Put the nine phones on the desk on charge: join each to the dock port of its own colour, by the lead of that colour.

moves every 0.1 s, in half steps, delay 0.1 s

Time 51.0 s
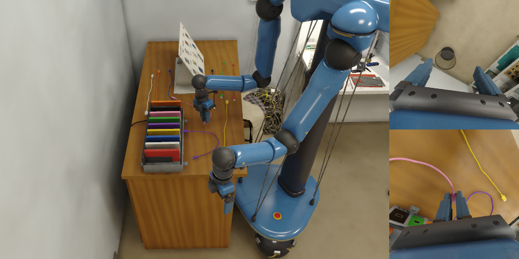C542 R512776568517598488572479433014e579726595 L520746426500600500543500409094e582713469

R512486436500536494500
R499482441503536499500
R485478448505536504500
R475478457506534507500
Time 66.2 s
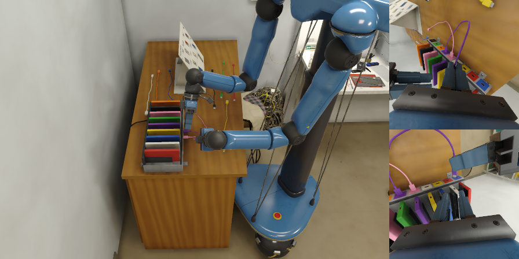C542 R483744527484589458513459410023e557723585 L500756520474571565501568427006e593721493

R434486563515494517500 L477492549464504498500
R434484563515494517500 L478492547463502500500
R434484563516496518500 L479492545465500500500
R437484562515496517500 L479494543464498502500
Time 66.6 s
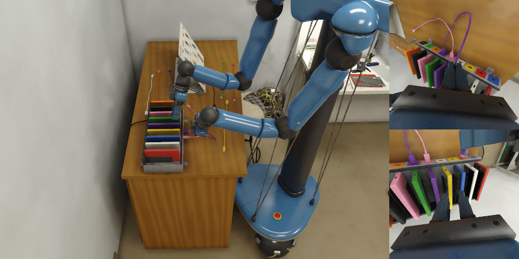C542 R468740541473590466522472407023e551722585 L495754531476587544500545411006e586719500

R439482563515494517500 L480496542464498504500
R440482564515494517500 L481494540465498507500
R441482562515496517500 L482492538466498509500
R445482557515496517500 L483494536466496509500
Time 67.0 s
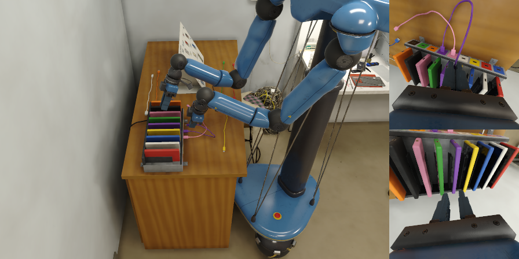C542 R454737555463589475529485405023e545720587 L490753540472594519500520402006e581716509

R450482553513496514500 L484492532469496511500
R462488538509496510500 L488494523479498509500
R484494517 L496496509490500502500
R498498504 L499498502
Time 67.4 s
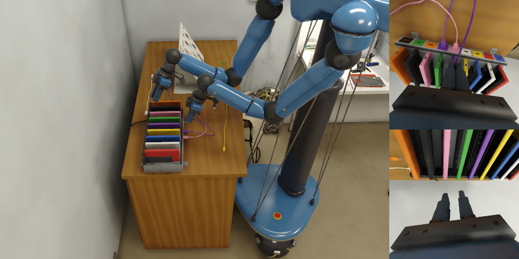C542 R445734565456588480533495406023e541719588 L487752546466594500502500400006e579713515

hold
hold
hold
R500500500 L500526500
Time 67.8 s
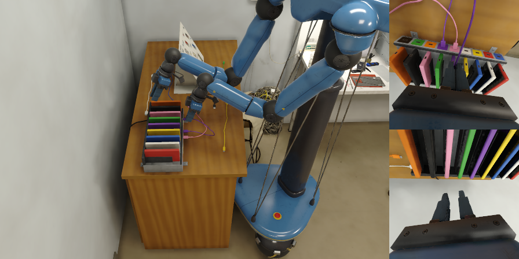C542 R445734565456588480533495406023e541719588 L487752546467594500502500400006e579713515

L500550500499498502500
L500554500
L500544500
L500536500
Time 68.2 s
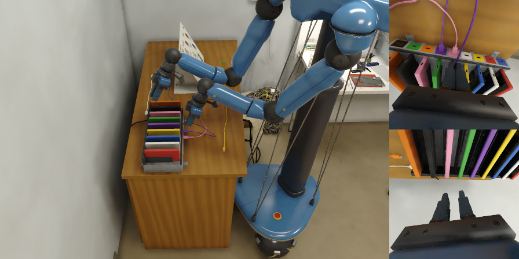C542 R445734565456588480533495406023e541719588 L487761546466594499502499400006e580714514

L500528500
L496518500
L494510500
L494506500
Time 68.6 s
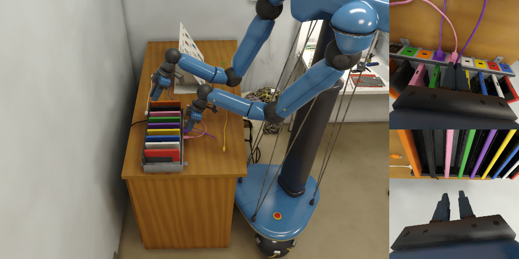C542 R445734565456588480533495406023e541719588 L486767546466594499502500400006e580714514

L494502500
L491498501
L491498501
L491498501
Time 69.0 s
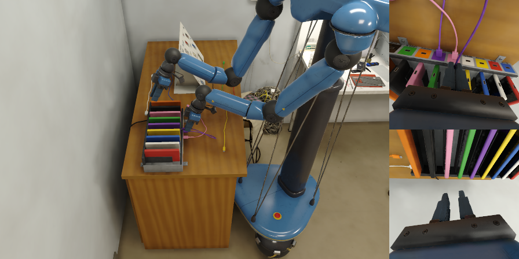C542 R445734565456588480533495406023e541719588 L485767546466594499502500400006e578713515

L491498501501500503500
L489498500500500504500
L485498500
L478498500500500504500
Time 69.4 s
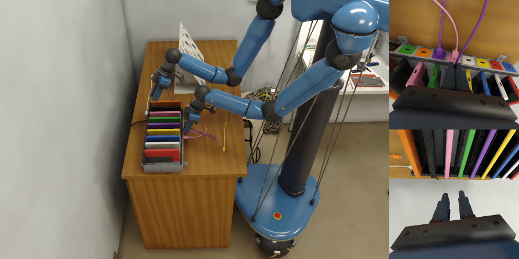C542 R445733565456587480533495406023e541719588 L484767546466594499502500400006e577712515

L477498499501500507500
L474498500
L478500500
hold
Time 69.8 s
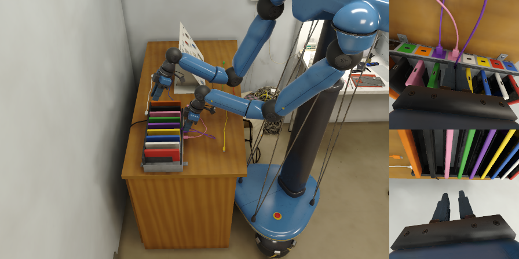C542 R445733565456587480533496406023e541719588 L483767546465594499502500400006e577712515

hold
L492500499500500500500
L500500500499500497500
L504500500
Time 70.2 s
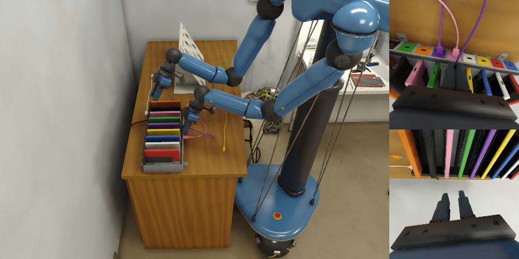C542 R445734565456587480533495406023e541719588 L483767546466594499502500400006e576712515

L506500500500500500500
L506500500
hold
L500500500
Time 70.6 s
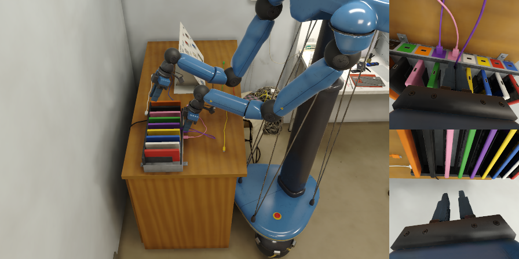C542 R445734565456588480533495406023e541719588 L483767546466594499502500400006e577712515

L496500500
hold
hold
hold
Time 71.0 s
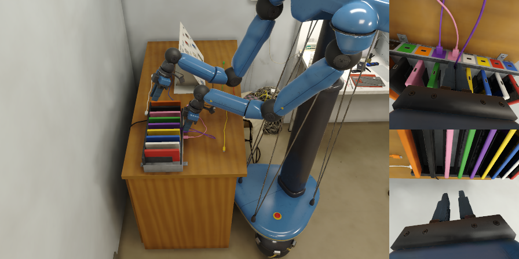C542 R445734565456588480533495406023e541719588 L483767546466594499502500400006e577712515

L498500499500500500512
hold
hold
hold
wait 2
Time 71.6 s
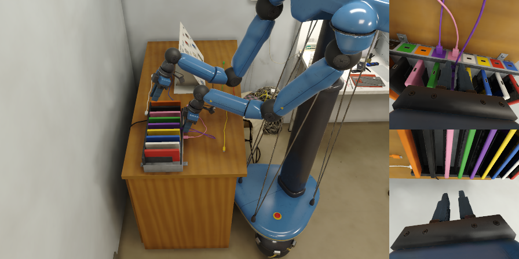C542 R445734565456588480533495406023e541719588 L483767546466594499502500400018e577712515

L504480502
L511448500
R501500503503498499500 L515432500
R502504510504492500500 L517436501
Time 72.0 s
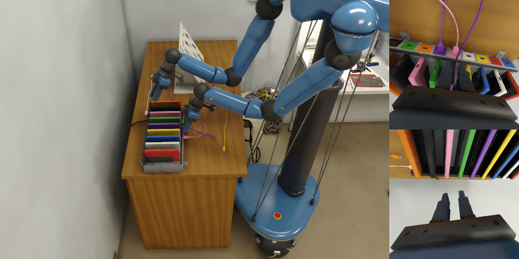C542 R445734565456588480533496406023e541719588 L484760546466594499502500400018e578713515

R505510519505482498500 L513456501
R510516528509472495500 L506480500
R509518534509468495500
R509518536509466495500
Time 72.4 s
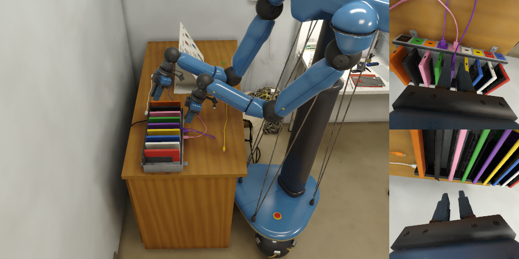C542 R446737570461590479548500412023e540719590 L487752546466594499502500400018e578713515

R511518535509466495500
R513516536509466495500
R513516536509466495500
R512518538508466497500
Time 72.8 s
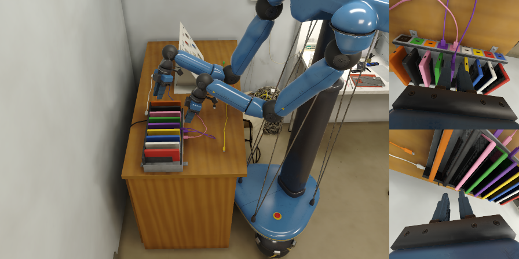C542 R449741578471592475569503428023e539718594 L486752546466594499502500400018e578713515

R512518538508466497500
R512518538508466497500
R513518536506466496500
R515520537506466496500
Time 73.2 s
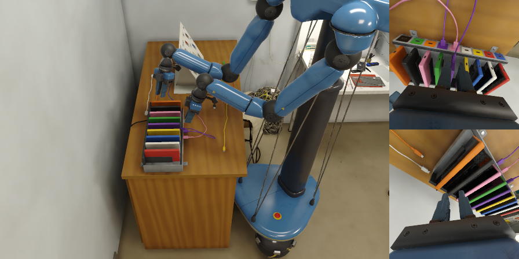C542 R451745586480594474586504449023e538718597 L486752546466594499502500400018e578713515

R515520537505466498500
R515520537505466498500
R515522537505466498500
R515522537504464500500
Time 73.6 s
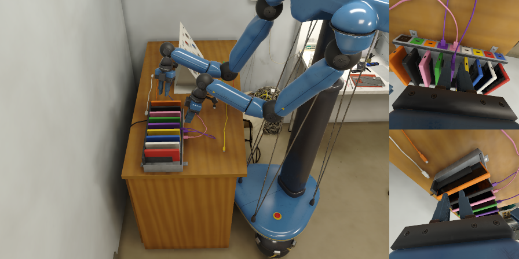C542 R455749594489596473596504473023e537717599 L486752546466594499502500400018e578713515

R517522537504464500500
R517524537503466499500
R515524537503466499500
R516524535503464499500
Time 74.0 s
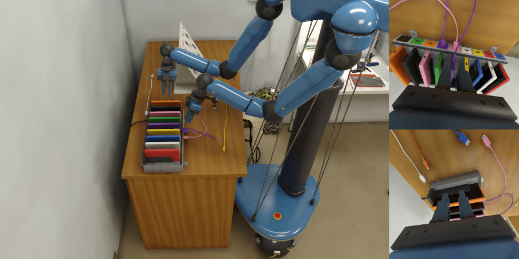C542 R458755602496596474600504500023e536717602 L486752546466594499502500400018e578713515

R518524536503464499500
R518524534503466499500
R518524534503466499500
R520526535501464498500
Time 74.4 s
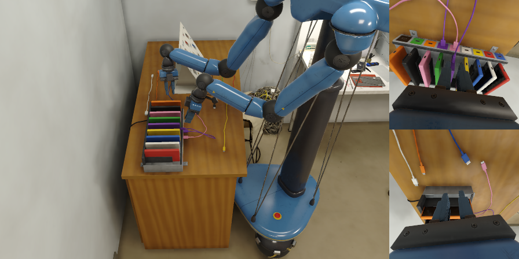C542 R462760610504597475596503527023e536716605 L486752546466594499502500400018e578713515

R519526536501464498500
R519524536501466498500
R520522535501466498500
R522522535501464498500
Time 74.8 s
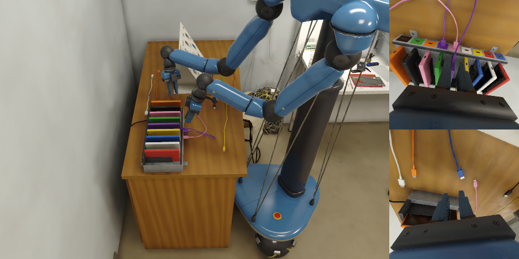C542 R466766618512597478586501552023e535715607 L486752546466594499502500400018e578713515

R517518527501472498500
R508508512501488498500
hold
hold
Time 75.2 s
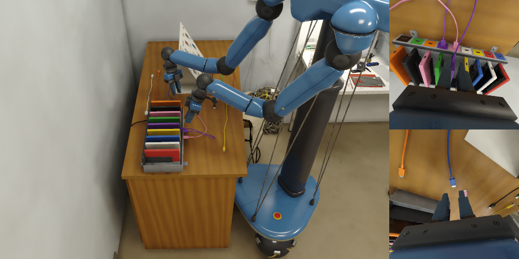C542 R469769622517597480576500565023e535715608 L486752546466594499502500400018e578713515

R499526497
R499552497
R499556497
R498548499
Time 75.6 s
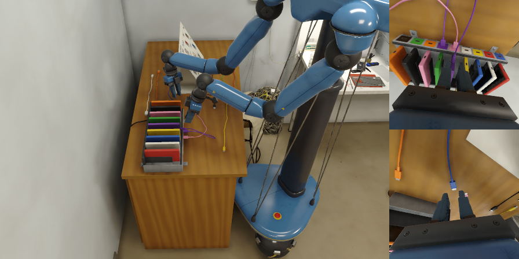C542 R469777622517596480576500565023e534715608 L486752546466594499502500400018e578713515

R500538500
R500530500
R500522500
R502516501
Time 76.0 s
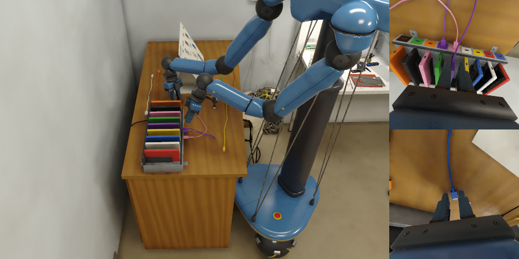C542 R468785622517597480576500564023e533714608 L486752546466594499502500400018e578713515

R502508501
hold
R501500498
R501500498500500500477
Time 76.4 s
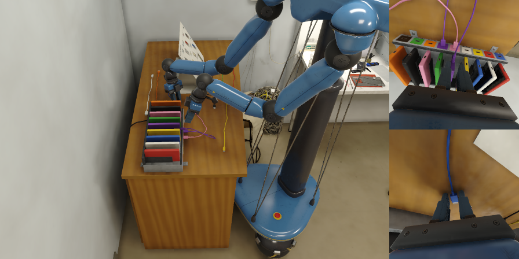C542 R469786622517597480576500564023e533714608 L486752546466594499502500400018e578713515

hold
hold
hold
hold
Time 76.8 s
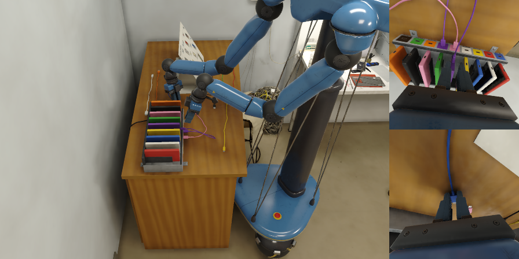C542 R469786622517597480576500564015e533714608 L486752546466594499502500400018e578713515

hold
R499494502
R497484503
R495474507
R494466508
R495468507
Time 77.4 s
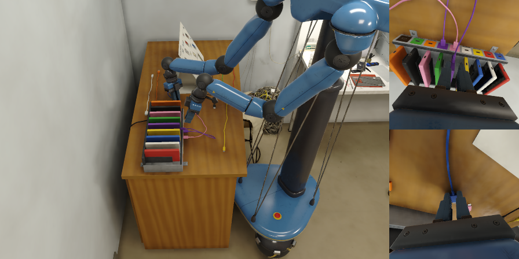C542 R468782623517597480576500564015e533714609 L486752546466594499502500400018e578713515

hold
hold
hold
hold
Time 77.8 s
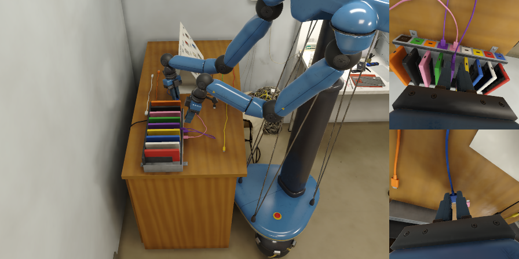C542 R467779623517597480576500564015e532714609 L486752546466594499502500400018e578713515

R513494490515506500500 L506500481500498500500
R527488483529512499500 L510502461501494498500
R537486479530518500500 L514502452500494494500
R536484481528524501500 L515502448500494494500
